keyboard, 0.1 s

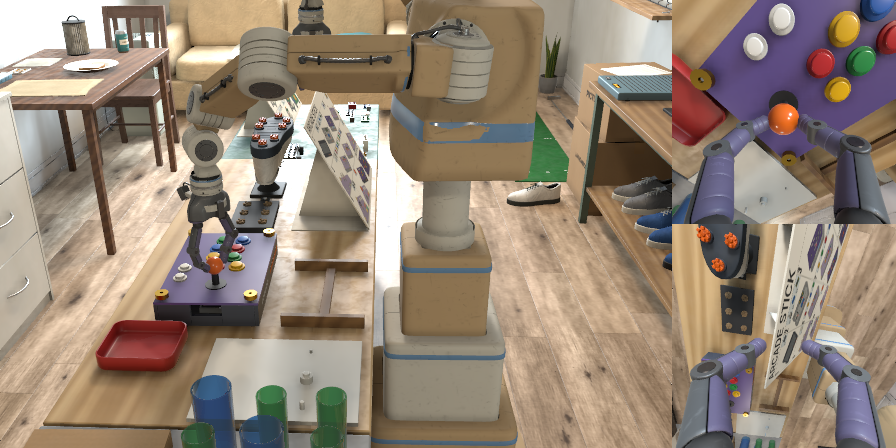R -63 418 1685, 0 100 0, 100 0 9, 38, tips 0 -27 146, 0 27 147. L -247 640 1202, 0 100 -1, 64 0 77, 26, tips 0 21 145, 0 -21 146. Base. Camera 749, -1 43 90, 100 2 0

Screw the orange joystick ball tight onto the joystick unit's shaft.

L> q2 x15 thumb 0 -3 -3 index 0 4 -4
